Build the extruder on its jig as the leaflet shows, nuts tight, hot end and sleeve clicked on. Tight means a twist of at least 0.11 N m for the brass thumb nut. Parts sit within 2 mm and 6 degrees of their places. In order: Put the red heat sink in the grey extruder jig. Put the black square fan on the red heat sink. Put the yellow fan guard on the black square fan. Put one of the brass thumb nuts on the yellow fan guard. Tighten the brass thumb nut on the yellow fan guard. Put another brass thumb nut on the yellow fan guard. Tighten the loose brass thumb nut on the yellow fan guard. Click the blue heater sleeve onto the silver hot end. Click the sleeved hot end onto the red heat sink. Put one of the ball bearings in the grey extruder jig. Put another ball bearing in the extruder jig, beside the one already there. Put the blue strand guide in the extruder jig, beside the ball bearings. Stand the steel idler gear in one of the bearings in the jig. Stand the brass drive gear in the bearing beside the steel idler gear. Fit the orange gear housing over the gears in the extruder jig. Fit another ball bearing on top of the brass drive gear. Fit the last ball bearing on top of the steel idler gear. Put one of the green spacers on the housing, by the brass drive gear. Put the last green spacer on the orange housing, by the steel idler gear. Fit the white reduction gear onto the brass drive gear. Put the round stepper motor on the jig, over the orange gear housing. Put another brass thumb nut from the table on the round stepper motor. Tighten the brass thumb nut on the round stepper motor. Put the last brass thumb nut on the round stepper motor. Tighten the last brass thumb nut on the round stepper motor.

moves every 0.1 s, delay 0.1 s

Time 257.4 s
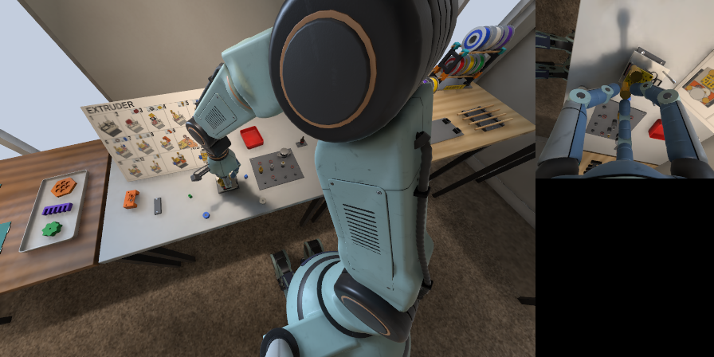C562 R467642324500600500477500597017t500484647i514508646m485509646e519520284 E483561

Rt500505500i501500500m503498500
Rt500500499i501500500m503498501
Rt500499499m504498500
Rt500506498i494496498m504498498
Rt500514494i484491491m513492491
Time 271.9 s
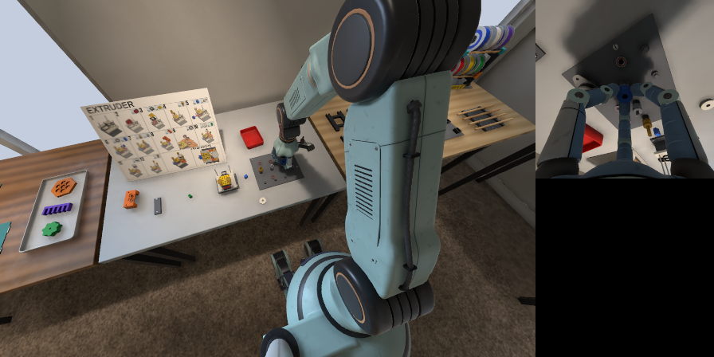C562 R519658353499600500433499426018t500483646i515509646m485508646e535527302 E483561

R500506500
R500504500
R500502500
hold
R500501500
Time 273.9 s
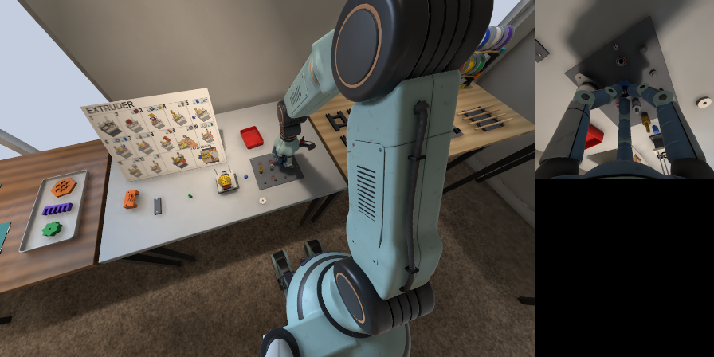C562 R520656353499600500433499426011t500487647i511507647m487507647e536525300 E483561

Rt500501500i500499500m502499500
Rt500504498i495497498m505497498
Rt500501500i499500500m502499500
Rt500503499i497499498m503498498
R500501500t500499501i501501501m500500501
R500504500
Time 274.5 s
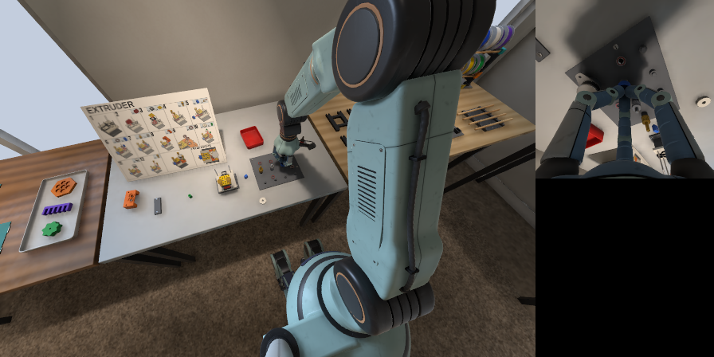C562 R520656353499600500433499426002t500491646i507504645m492505645e536525300 E483561

R500506500
R500507500
R500508500
R500511500
R500512500i501501501
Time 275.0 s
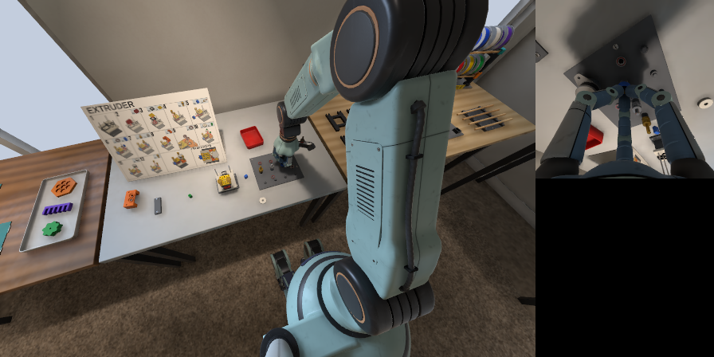C562 R520657354499600500433499426004t500489647i509505646m491505646e536526302 E483561

Rm499501501
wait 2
R501503500i500502502m499502502
R501496500
R500495500i501502502
Ri501500500m500500501
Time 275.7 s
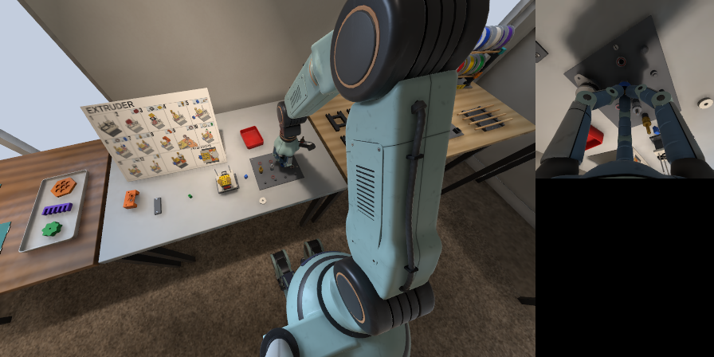C562 R520657353499600500433499426006t500490647i509506647m491506647e536526301 E483561

Ri500499499m501499499
hold
Rt500495500i504502500m496502499
Rt500486500i512507500m488507500
hold
hold
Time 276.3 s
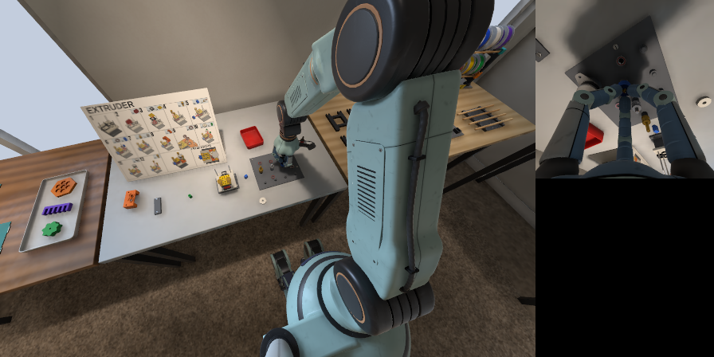C562 R520656353499600500433499426021t500481647i515509647m485509646e536525300 E483561

Rm496502500
hold
R500501500
R500508501498500502500
R500514501496500503500
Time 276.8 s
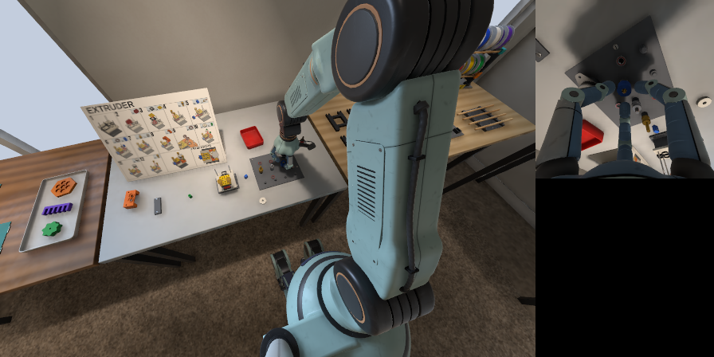C562 R520657353498600499433498426033t500476647i521512647m479512647e536526302 E483561

R501511501497500502500
hold
hold
Rt500505500i496497500m504497500
hold
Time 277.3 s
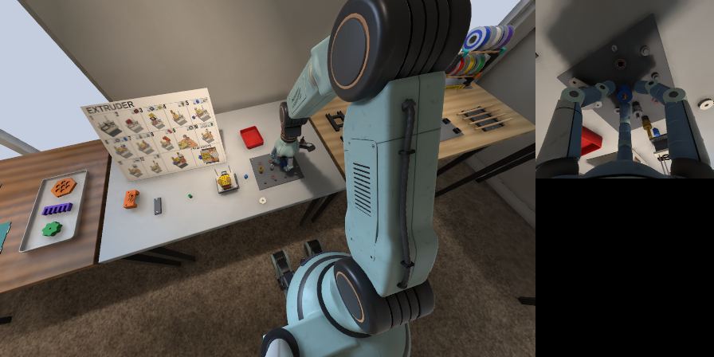C562 R520660353496600496433495426031t500477647i521512647m480512647e536528304 E483561

Rt500505500i496497500m504497500
Rt500505500i495497500m505497500
Rt500505500i495498500
Rt500501500i495497500m501500500
Rt500504498i496498497m505497497
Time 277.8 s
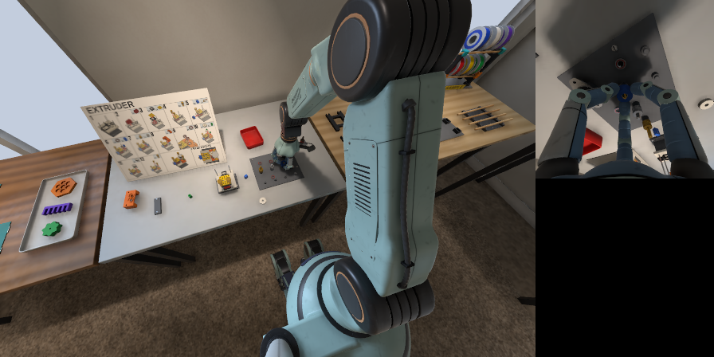C562 R520660353496600496433495426021t500482647i515509648m483510648e536528304 E483561

Rt500508496i490494494m512493494
Rt500510495i489493493m514492493
Rm513493494
Rm512493494
R500500500i488494494
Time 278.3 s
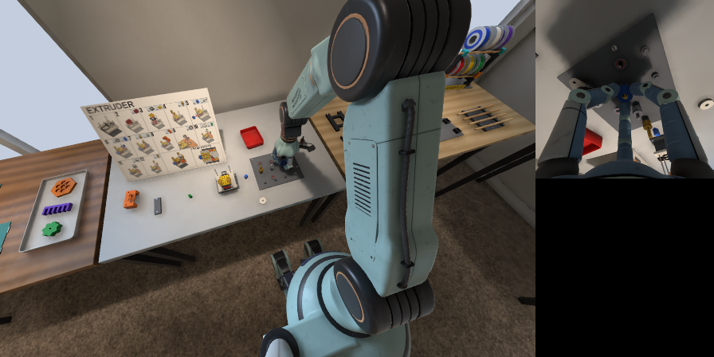C562 R520660353496600496433495426018t500483646i515508646m485509647e536528304 E483561

hold
R500497500
R500485500
R498472498498500499500
R491469487492498493500
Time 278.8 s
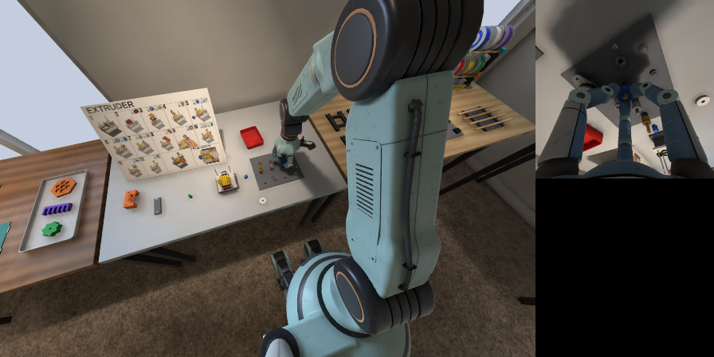C562 R519654353497600495433494426018t500484646i515508646m485509647e537525301 E483561

R482474477486495485500t500509496m512492494
R478482472484494478500t500511495i486493492m513491492
R477489471485493473500t500512494i484492491m515490491
R478492472489491469500i484491491m516489491
R479493474495490468500t500513494m516490491
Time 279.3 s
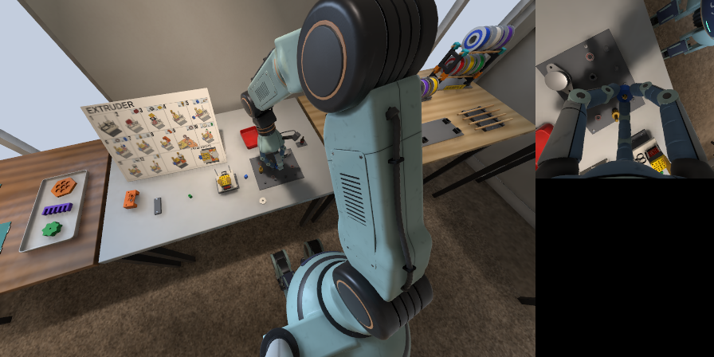C562 R510644338538589474441502420018t500484646i514508646m485509646e522530300 E483561

R480494474501487467500
R481495474506485468500
R482496474511482471500
R483496474516480475500
R482497474521476479500
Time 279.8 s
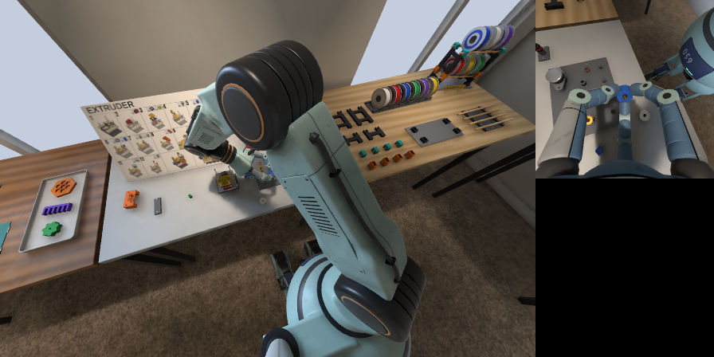C562 R502640325583555504478540411018t500484646i514508646m485509646e499540293 E483561

R482499474523474483500
R482501474525471489500
R482503476526469495500
R482505478526467502500
R481508479524464507500
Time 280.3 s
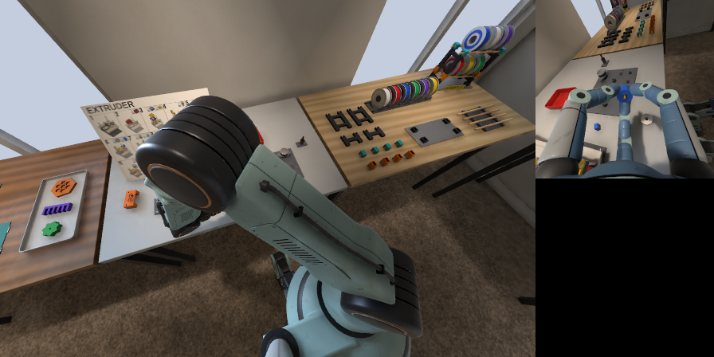C562 R491639314570524568529577443018t500484646i514508646m485509646e482544273 E483561

R479512481522462513500
R479515484518461518500
R478518488513460523500
R476521490509459526500
R474524496503464525500
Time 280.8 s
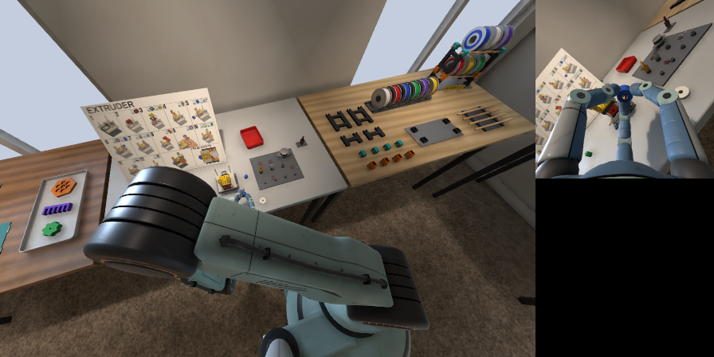C562 R477647307498508600520598493018t500484646i514508646m485509646e470557260 E483561

R474525504499471521500
R480520512498483513500
R489512516499494504500
R495505512
Rt500510495i487493493m513490492
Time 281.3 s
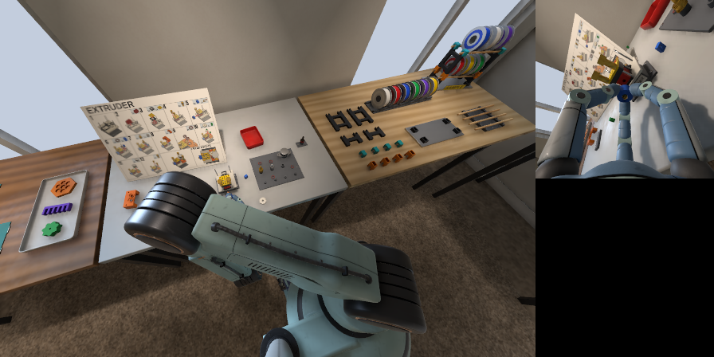C562 R467656312469506595502600494018t500484646i514508646m485509646e468569269 E483561

Rt500509496i489494495m511492494
hold
R500500502
R498500506t500509496
R496500510499501500500
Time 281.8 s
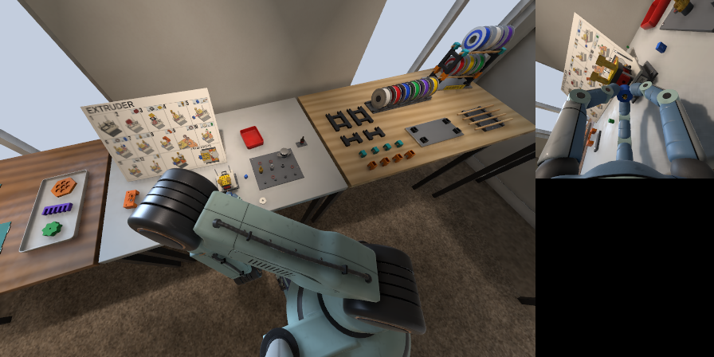C562 R467656313469506595502600494018t500483646i515508646m485508646e468569271 E483561

R497500508
hold
hold
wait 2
R500500500499500499500
R499500501
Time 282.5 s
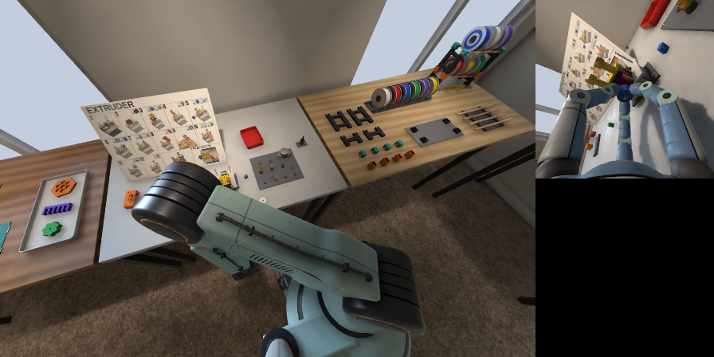C562 R466656315470507595502600493018t500483646i515508646m485508646e469567272 E483561

R499500502499501499500
R499500503
R499499504500500500500
R499500505
R499500505
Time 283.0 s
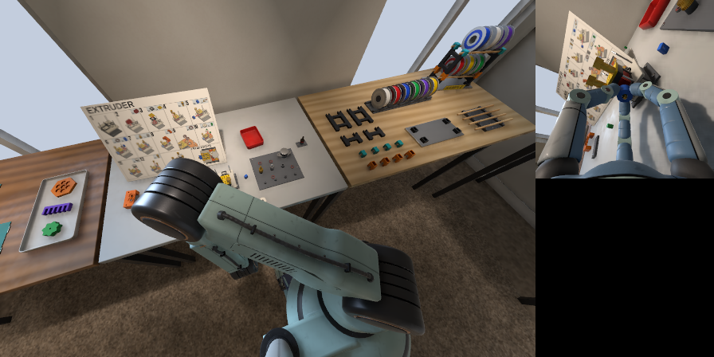C562 R466656316471509595503600492018t500483646i515508646m485509646e470566274 E483561

Ri488493494
R500500500t500511495i486492493m513491493
Ri485492492m514490492
hold
Ri486492492
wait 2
R498500504
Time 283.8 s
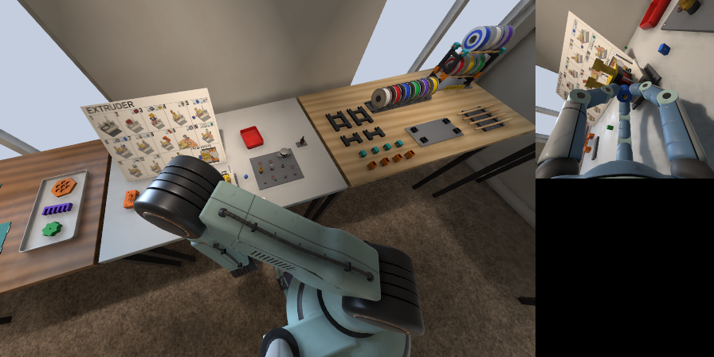C562 R466656317471509595503600492018t500483646i514508646m485508646e470566274 E483561

R497500508t500509496i489494494m511493494
Rt500510496m512492494
R498501505t500511495i487493494m513491493
Rt500512494i485492492m515490491
Rt500513494
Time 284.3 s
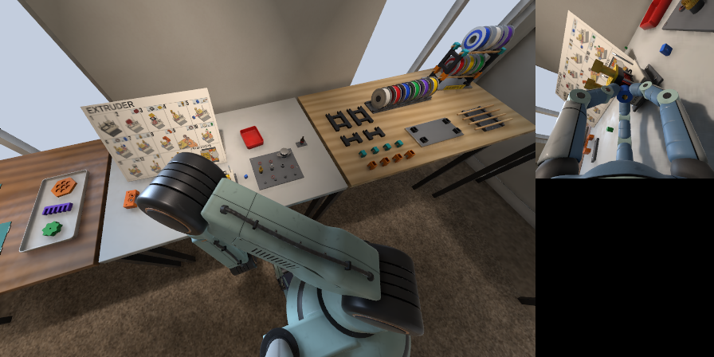C562 R465656319471508595503600492018t500484646i515508646m485509646e471566276 E483561

hold
R500500501
R500500500t500509496i488493494m511492494
R500500500t500503499i496498498m504497498
Rt500499500i501500500m499500500
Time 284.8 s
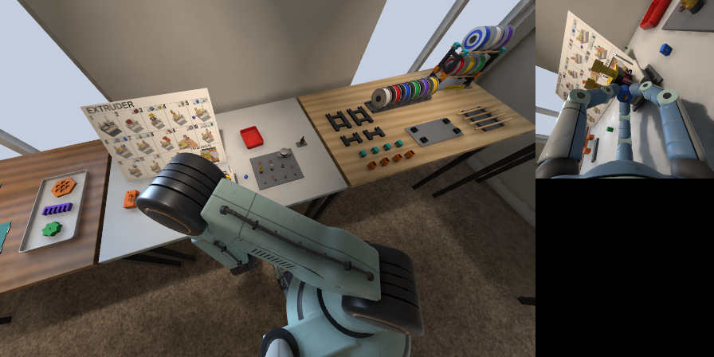C562 R465656318471509595503600492019t500483646i515508646m484509646e471566275 E483561

Rt500497500i503502500m498501500
Rt500496500i503502500m497501500
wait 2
Rt500499500
R500500499
R502500493
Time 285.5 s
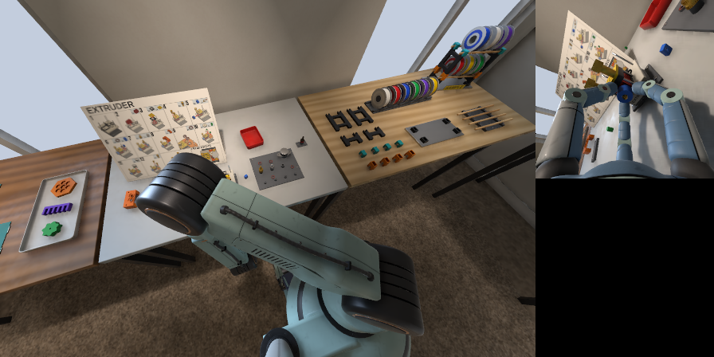C562 R465656318471509595503600492027t500479646i518510646m481510646e471566275 E483561

R505498486500501500500t500504500i496498500m504498500
R510490481499505502500t500503499i496498499m504498499
R515482482498512504500t500503500i497498500m504499500
R520476490497525509500t500504499i495498498m505497498
R522475500496537515500t500501501i499500501m501500501
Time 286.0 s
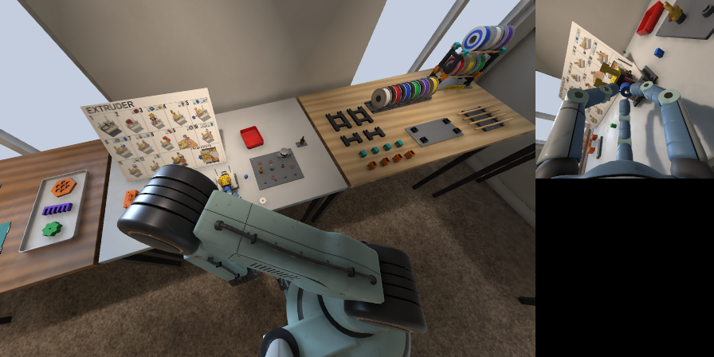C562 R471651311482509598498599490019t500482646i515508646m485509646e471558264 E483561

R521476504496543519500t500503499i495497498m505497498
R519479506497543521500t500499501i501500501m499500501
R518480509498544523500i502501501m498501501
R517482513499544525500
R514486518502543525500
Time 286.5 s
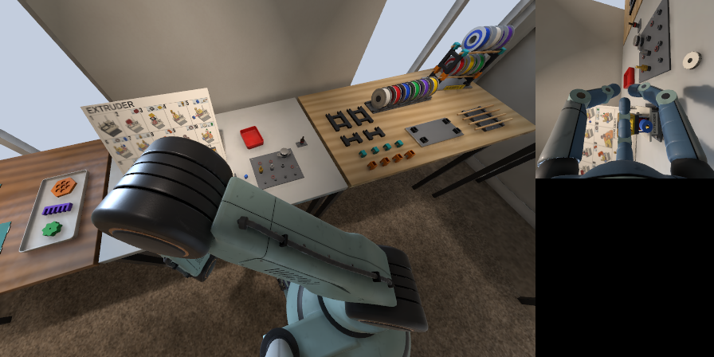C562 R484639313551522583456590503016t500483647i514508646m486508646e482542269 E483561

R513489522504544526500
R511492524505543527500
R509494527507543528500
R508496528510543528500
R507498527511542527500
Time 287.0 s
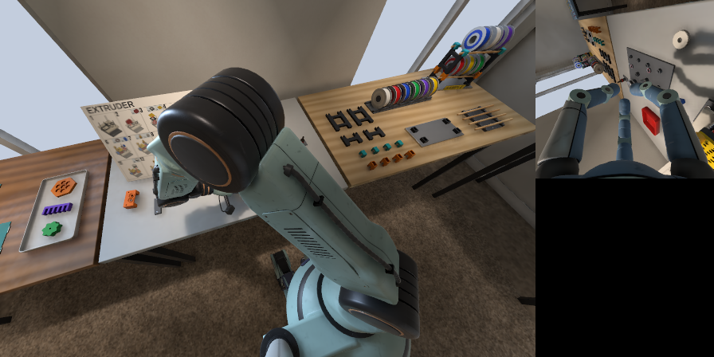C562 R490636324580553529441558557018t500483647i515509647m485508647e496537286 E483561

R506500528512543527500
R506502529514544528500
R506502528515543527500
R506502528516543527500
R506504529516544527500
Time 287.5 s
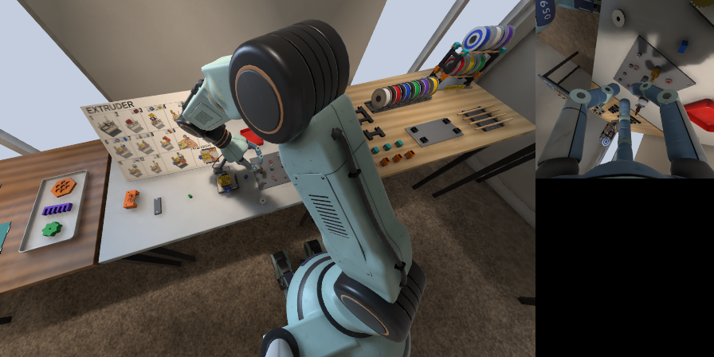C562 R493637338550586491490516598018t500483647i515509647m485508647e514530295 E483561

R506506530516543526500
R506511533517541525500
R506519533515537522500
R504532522509522513500
R501543510504507505500
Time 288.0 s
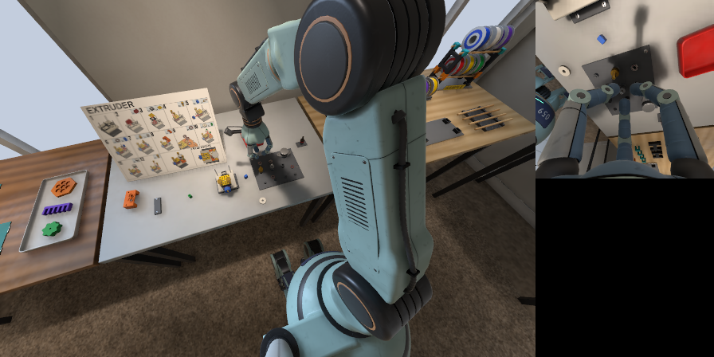C562 R494643354505600497555500583018t500483647i515509647m485508647e526526297 E483561

R499540502
R499530499
R500515499
R500505499
hold
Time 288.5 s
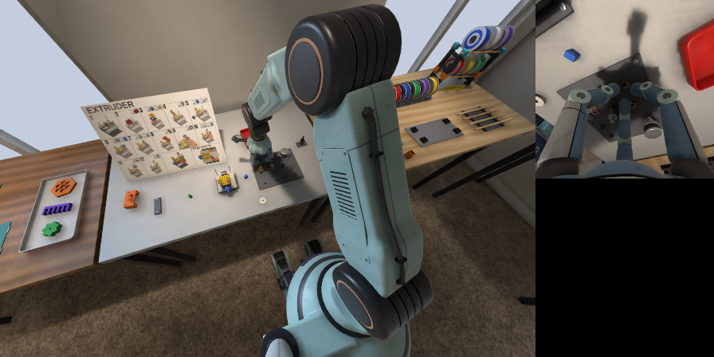C562 R494660357500600500561500580018t500483647i515509647m485508647e523533305 E483561

hold
R499507500500506500500
R499514500500511500500t500505500i496497500m505497500
R499511500500508500500
R500504500t500506500i495497500m505497500
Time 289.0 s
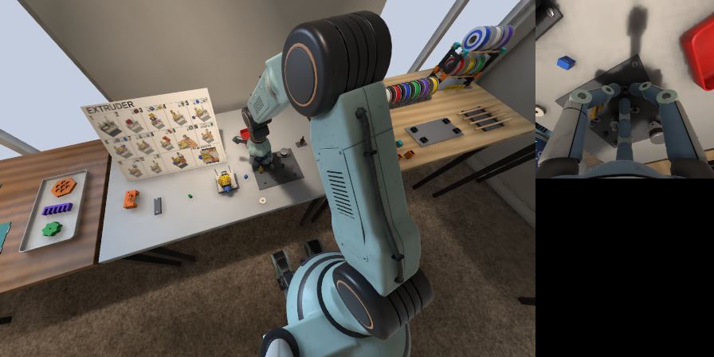C562 R494664357500600500568500573012t500487647i513507647m488507647e522535306 E483561

Rt500506500i495498500m505497500
Rt500505500i495498500m505497500
Rt500506500i495497500m501499500
Ri495497499m500500499
Rt500503498i496497497m505497497
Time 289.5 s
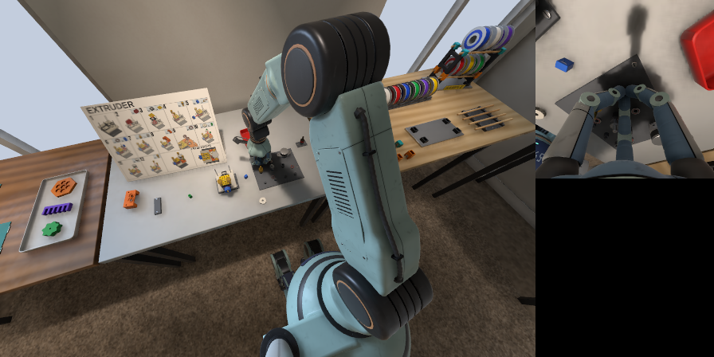C562 R494663357500600501568499573001t500493648i508505648m492505647e522535306 E483561

Rt500506496i492495495m510494495
hold
hold
hold
R497488498499500500500
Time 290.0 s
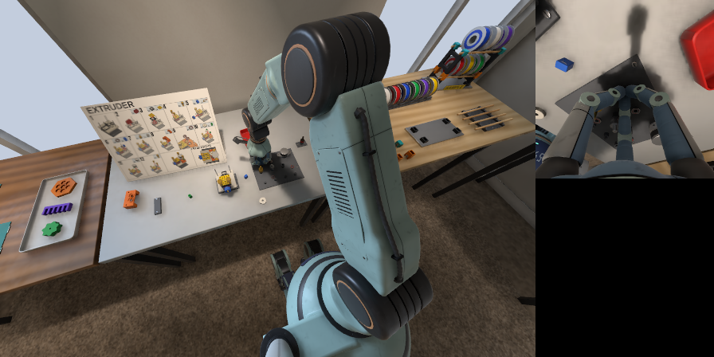C562 R494663357500600501568499573001t500493647i508504647m492504647e522535306 E483561

R492474495499499500500
R480467488498497500500
R467467481496496500500
R458468476494494499500
R455471474492493498500
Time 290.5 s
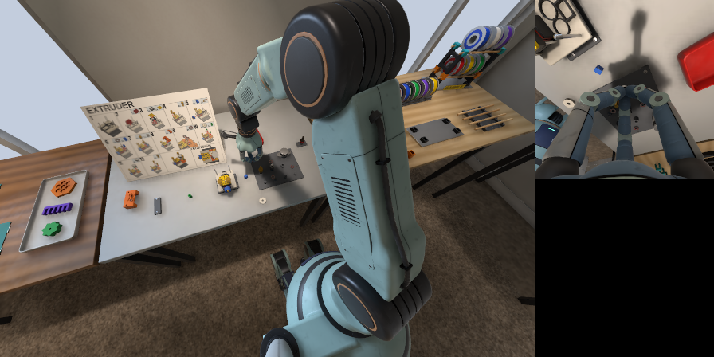C562 R481647349501600495564503577001t500493647i508505647m493504647e520529298 E483561

R453475473492492498500
R453482473493492499500
R460499476494494499500
R469515482496496499500
R482524490
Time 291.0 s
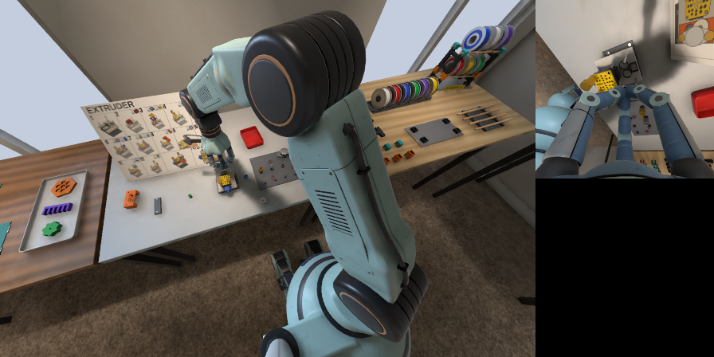C562 R459643336506599484554510583001t500493647i508505647m493504647e509533296 E483561

R493524496
R500514500
R501505501
hold
R500500500499500500500
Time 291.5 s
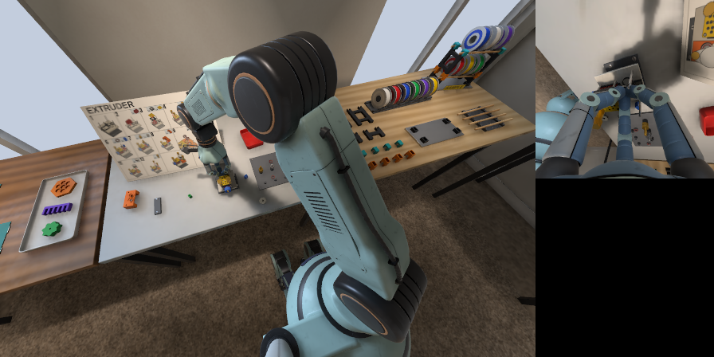C562 R457649335505599484554511584001t500493647i508505647m493504647e506537297 E483561

hold
hold
R500508500
R499515501501500501500
R499513501
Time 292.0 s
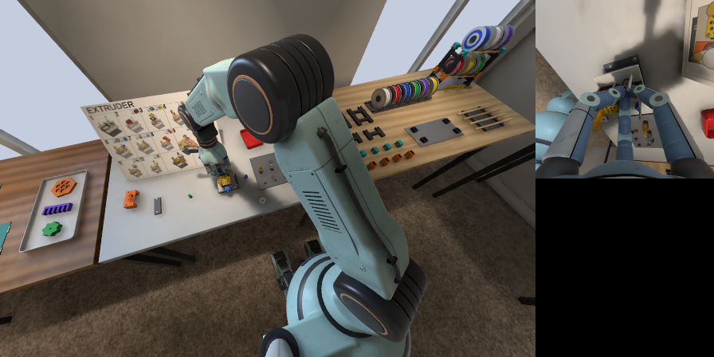C562 R457652335505598483554511583001t500493647i508505647m493504647e506538298 E483561

R500507500
R500503501
R499501503
R499501502
hold
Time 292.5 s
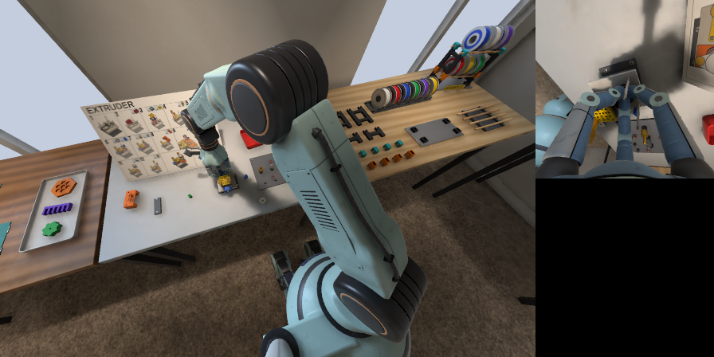C562 R457654336505599484554511584000t500493647i507504647m492504648e505540299 E483561

hold
Rt500505497i494496496m508496495
Rt500502498i497498497m504498497
Rt500498499i501500499m500501498
Rt500496500i503501500m498502499
hold
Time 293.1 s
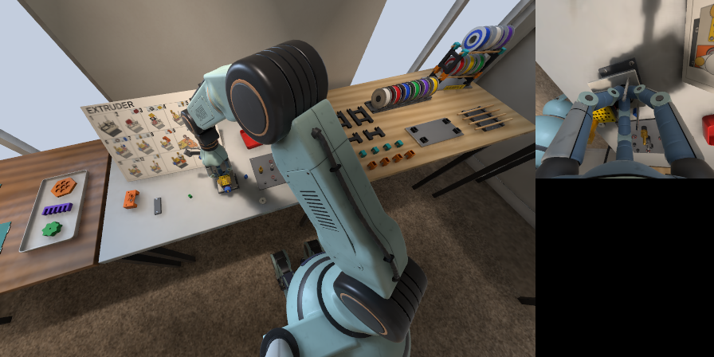C562 R457655336505599484554511584003t500491646i508504646m491505646e505540299 E483561

hold
R500498500i502501501
R500495501i502502501
R500489502i501501500
R499484504
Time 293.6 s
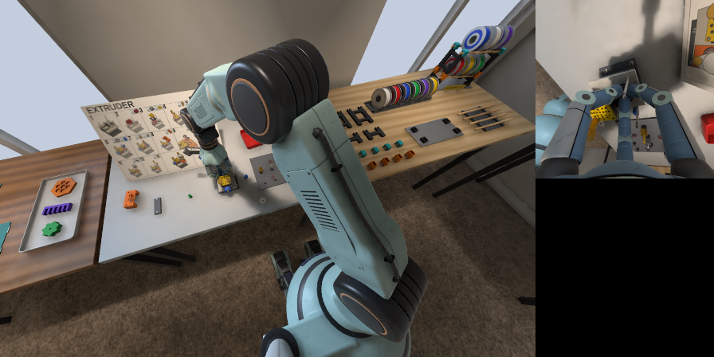C562 R457652336505599484554511584008t500488647i510506647m490506646e506539299 E483561

R499486504
R499493502
hold
hold
hold
R503484501
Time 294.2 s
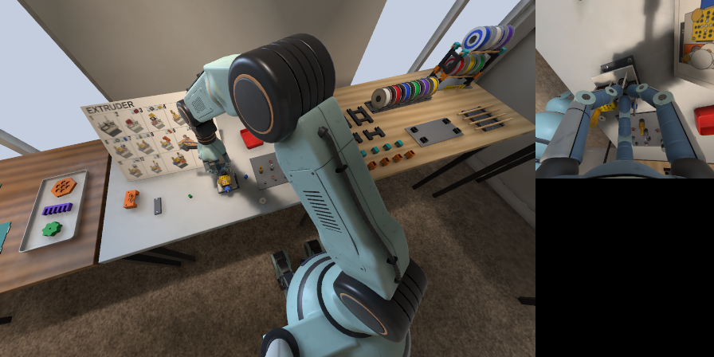C562 R456648337505599484554511584008t500488647i510506646m490506646e506538298 E483561

R509470503
R526473508
R542483512
R541491513
R531495510
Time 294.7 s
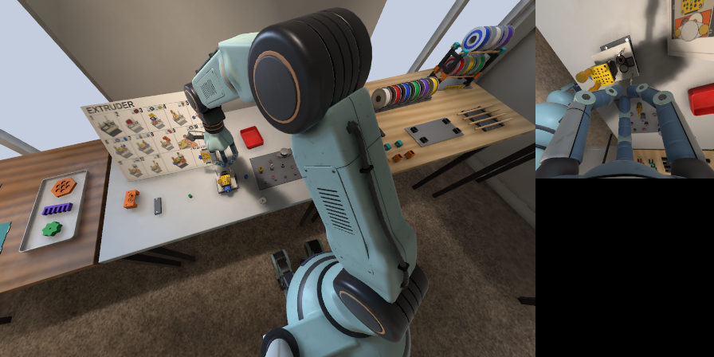C562 R469638341504599484554511584008t500488647i510506646m490506646e517529296 E483561

R517498506
R506500502500500499500
hold
hold
hold
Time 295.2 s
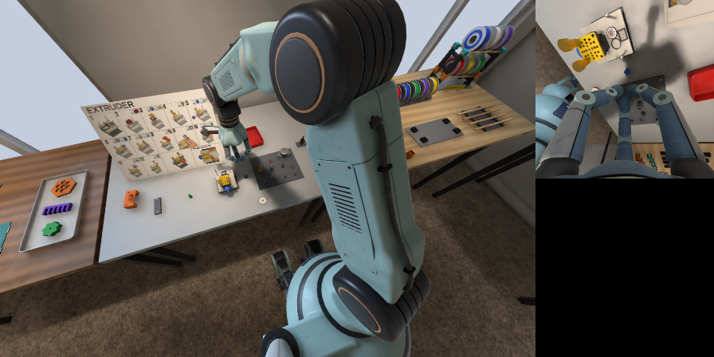C562 R476637343505599484554511584008t500488647i510506646m490506646e519528296 E483561

B500501500
B500504500
B501508500
B501511500
B502514500
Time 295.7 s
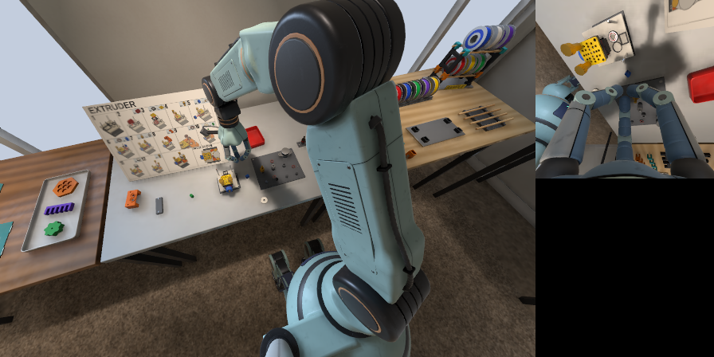C562 R475637343505599484554511584008t500488647i510506646m490506646e519528296 E483561

B502516500
B502519500
B502522500
B503524500
B503527500
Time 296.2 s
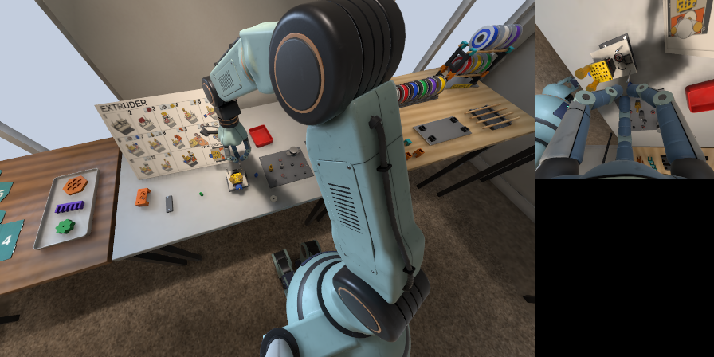C562 R475637343505599484554511584008t500488647i510506646m490506646e518528296 E483561

R499500500 B503529500
B503531500
B504532500
B504534500
B504536500
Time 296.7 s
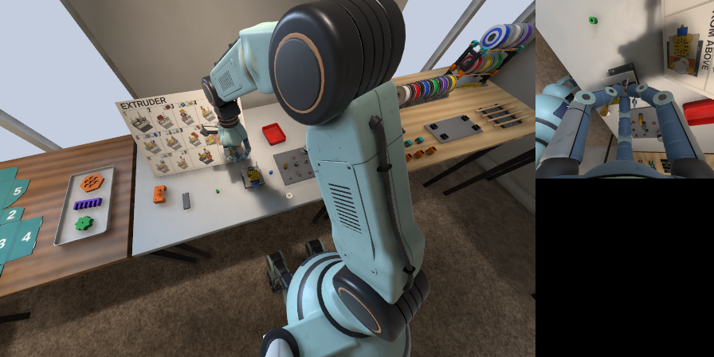C562 R475637343505599484554511584008t500488647i510506646m490506646e518528296 E483561

B504537501
B504538501
B504538500
B505540500
B505540500
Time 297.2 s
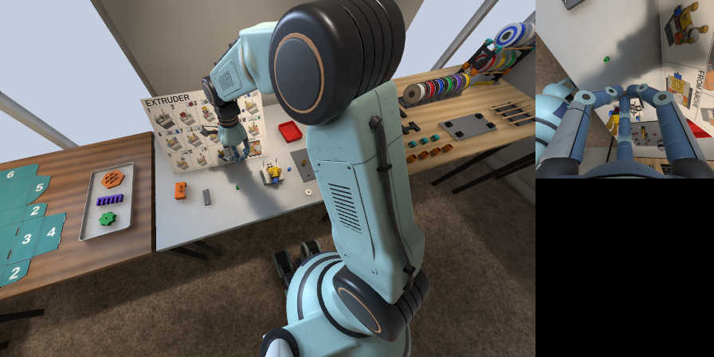C562 R475637343505599484554511584008t500488647i510506646m490506646e521528296 E483561

B505540500
B504539500
B504539500
B504539500
B504538500
